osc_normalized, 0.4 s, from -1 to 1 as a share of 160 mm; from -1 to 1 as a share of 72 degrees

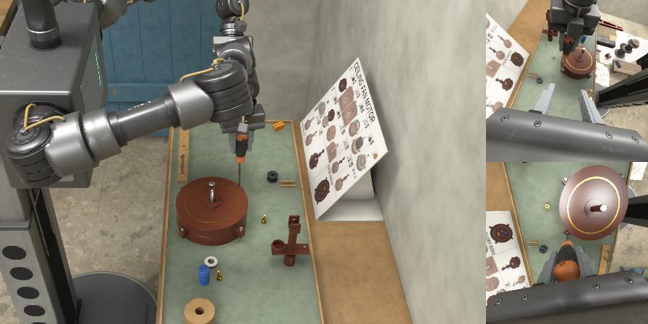R 481 59 209, 0 -1 -100, -98 -21 0, 33. L 462 244 289, 1 -71 -71, -100 -1 0, 46. Base. Camera 405 -1148 1294, 5 73 -69, 100 -4 4

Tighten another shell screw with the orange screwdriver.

[0.003, 0.002, -0.009, 0.010, 0.000, -0.175, 0.99, 0.000, 0.000, 0.000, 0.000, 0.000, 0.000, 0.16, 0.000, 0.000, 0.000]
